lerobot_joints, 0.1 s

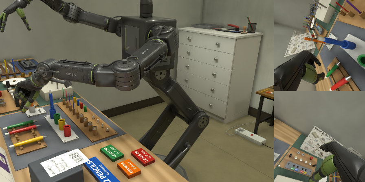R joints 106 37 -72 74 -108 90 -146, 606 -232 355, 0 0 -100, 100 0 0, 96, tips 15 -12 123, 21 106 124, 4 106 125, -13 107 122, -28 104 102. L joints 74 35 -77 81 78 -43 -49, 633 103 83, 53 7 -85, -14 99 0, 14, tips 15 -26 125, 15 -68 126, 6 -43 73, -10 -41 65, -21 -39 59. Torso joints 379. Base. Camera 629 1128 505, -41 -84 -36, -90 44 0
{"right_j1.pos": 105.6, "right_j2.pos": 37.3, "right_j3.pos": -71.9, "right_j4.pos": 74.3, "right_j5.pos": -107.6, "right_j6.pos": 89.9, "right_j7.pos": -145.8, "right_grip.pos": 100, "right_thumb_x.pos": 14.9, "right_thumb_y.pos": -12.0, "right_thumb_z.pos": 123.1, "right_index_x.pos": 21.1, "right_index_y.pos": 105.6, "right_index_z.pos": 124.2, "right_middle_x.pos": 3.9, "right_middle_y.pos": 106.3, "right_middle_z.pos": 125.3, "right_ring_x.pos": -12.6, "right_ring_y.pos": 106.7, "right_ring_z.pos": 121.6, "right_little_x.pos": -28.2, "right_little_y.pos": 104.3, "right_little_z.pos": 102.2, "left_j1.pos": 73.7, "left_j2.pos": 35.0, "left_j3.pos": -77.2, "left_j4.pos": 81.0, "left_j5.pos": 78.4, "left_j6.pos": -43.3, "left_j7.pos": -49.2, "left_grip.pos": 15, "left_thumb_x.pos": 14.7, "left_thumb_y.pos": -26.3, "left_thumb_z.pos": 124.5, "left_index_x.pos": 15.5, "left_index_y.pos": -67.6, "left_index_z.pos": 125.6, "left_middle_x.pos": 6.5, "left_middle_y.pos": -43.5, "left_middle_z.pos": 73.1, "left_ring_x.pos": -9.5, "left_ring_y.pos": -40.9, "left_ring_z.pos": 64.9, "left_little_x.pos": -21.2, "left_little_y.pos": -39.3, "left_little_z.pos": 59.1, "t1.pos": 378.5, "forward.pos": 0.0, "left.pos": 0.0, "turn_left.pos": 0.0}

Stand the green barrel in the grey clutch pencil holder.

{"right_j1.pos": 105.6, "right_j2.pos": 37.4, "right_j3.pos": -71.9, "right_j4.pos": 74.4, "right_j5.pos": -107.5, "right_j6.pos": 89.9, "right_j7.pos": -145.7, "right_grip.pos": 100, "right_thumb_x.pos": 14.9, "right_thumb_y.pos": -12.0, "right_thumb_z.pos": 123.1, "right_index_x.pos": 21.1, "right_index_y.pos": 105.6, "right_index_z.pos": 124.2, "right_middle_x.pos": 3.9, "right_middle_y.pos": 106.3, "right_middle_z.pos": 125.3, "right_ring_x.pos": -12.6, "right_ring_y.pos": 106.7, "right_ring_z.pos": 121.6, "right_little_x.pos": -28.2, "right_little_y.pos": 104.3, "right_little_z.pos": 102.2, "left_j1.pos": 73.4, "left_j2.pos": 27.0, "left_j3.pos": -74.2, "left_j4.pos": 61.2, "left_j5.pos": 90.8, "left_j6.pos": -47.4, "left_j7.pos": -65.6, "left_grip.pos": 15, "left_thumb_x.pos": 14.5, "left_thumb_y.pos": -26.5, "left_thumb_z.pos": 124.5, "left_index_x.pos": 15.4, "left_index_y.pos": -67.3, "left_index_z.pos": 125.5, "left_middle_x.pos": 6.4, "left_middle_y.pos": -43.7, "left_middle_z.pos": 73.3, "left_ring_x.pos": -9.5, "left_ring_y.pos": -40.1, "left_ring_z.pos": 65.2, "left_little_x.pos": -20.8, "left_little_y.pos": -39.4, "left_little_z.pos": 58.8, "t1.pos": 378.5, "forward.pos": 0.0, "left.pos": -0.1, "turn_left.pos": 0.0}
